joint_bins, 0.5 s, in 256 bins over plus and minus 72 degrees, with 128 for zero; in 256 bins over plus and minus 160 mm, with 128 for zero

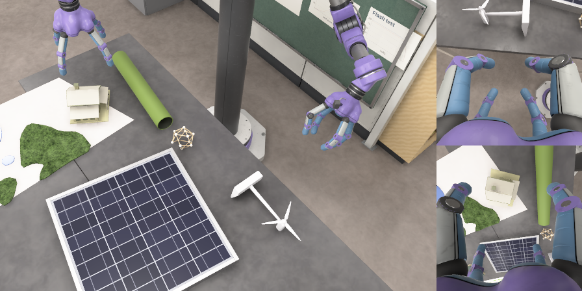R joints -4 98 110 -115 101 101, 459 -523 1061, 0 0 -100, 37 93 0, 195, tips 0 -110 179, 109 0 179, 0 109 179, -109 0 179. L joints 13 31 98 87 -99 130, 639 322 914, 41 -44 -80, -5 -89 46, 93, tips 0 58 179, 55 0 179, 0 -55 179, -55 0 179. Camera 1508 -20 1995, -59 -1 -80, -7 100 4

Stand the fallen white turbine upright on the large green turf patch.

128 128 128 128 128 128 255 128 128 128 128 128 128 128 128 128 128 128 128 129 101 117 108 151 107 114 128 121 129 128 128 128 128 128 128 128 128 128
